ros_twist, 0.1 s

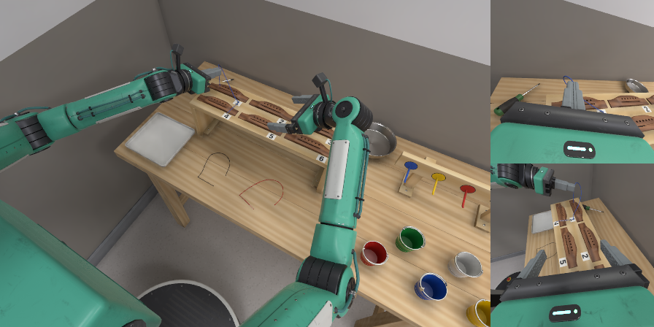R 714 -67 250, 12 84 -52, 99 -13 2, 110. L 773 206 238, 91 -24 -33, -23 -97 5, 0. Camera 183 -281 871, 45 30 -84, 52 -86 -3

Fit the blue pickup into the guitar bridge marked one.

right_twist: {linear: {x: 0.000, y: 0.000, z: 0.000}, angular: {x: 0.00, y: 0.00, z: 0.00}}
right_gripper: {position: 0.110}
left_twist: {linear: {x: 0.002, y: -0.010, z: -0.010}, angular: {x: 0.00, y: 0.00, z: 0.00}}
left_gripper: {position: 0.001}
